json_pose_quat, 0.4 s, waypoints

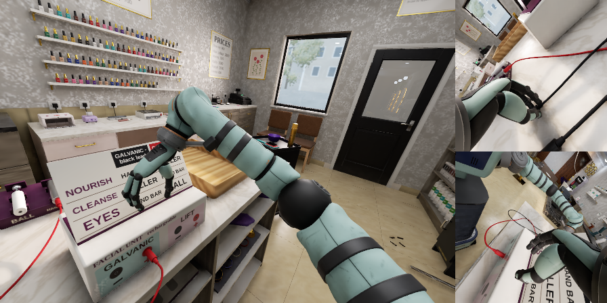R 556 -17 1046, 1 -4 -100, -35 94 -4, 43, tips 12 11 105, 21 67 105, 5 68 105. L 616 348 903, 0 0 -100, -69 72 -1, 5, tips 11 -29 105, 24 -44 104, 5 -49 106. Base. Camera 233 -33 1281, 86 -37 -36, -36 -93 10
{"right": {"position": [0.556, -0.017, 1.046], "rotation": [0.002, -0.176, 0.984, -0.020], "gripper": 0.043, "thumb": [0.012, 0.011, 0.105], "index": [0.021, 0.067, 0.105], "middle": [0.005, 0.068, 0.105]}, "left": {"position": [0.616, 0.348, 0.903], "rotation": [0.000, -0.374, 0.927, -0.003], "gripper": 0.005, "thumb": [0.011, -0.029, 0.105], "index": [0.024, -0.044, 0.104], "middle": [0.005, -0.049, 0.106]}, "base": [0.000, 0.000, 0.000]}

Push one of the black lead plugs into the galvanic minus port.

{"right": {"gripper": 0.044, "index": [0.020, 0.067, 0.106], "middle": [0.006, 0.067, 0.106]}, "left": {"position": [0.616, 0.348, 0.901], "rotation": [0.001, -0.373, 0.928, -0.002], "gripper": 0.000, "thumb": [0.019, -0.059, 0.090], "index": [0.017, -0.032, 0.098], "middle": [0.004, -0.036, 0.100]}}
